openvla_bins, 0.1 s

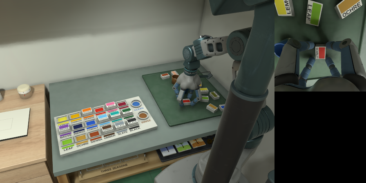R 240 40 1159, 0 79 62, -63 48 -61, 54, tips 0 -36 157, 36 0 157, 0 37 157, -36 0 158. Base. Camera 774, 0 -79 -62

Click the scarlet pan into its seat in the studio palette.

128 128 128 128 128 128 77 128 132 128 123 128 128 128 125 128 132 128 129 128 128 128
